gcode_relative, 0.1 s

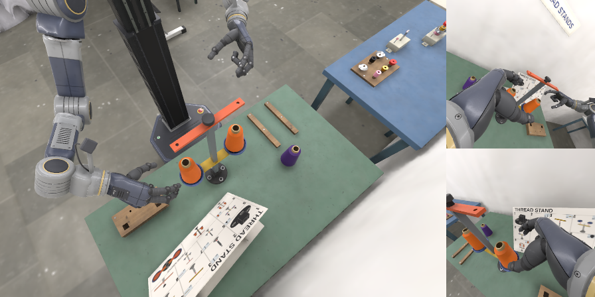R 532 -255 326, -10 72 -69, 99 16 2, 80, tips 15 -1 124, 23 94 126, 6 94 126, -10 40 66, -21 39 60. L 387 68 420, 25 -93 -26, -97 -26 0, 85, tips 16 3 124, 24 -97 126, 6 -97 125, -10 -40 66, -22 -39 60. Base. Camera 767 -222 900, -33 23 -92, 61 79 -1

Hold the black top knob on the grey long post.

T1 G91 G1 X0.2 Y-2.6 Z1.9
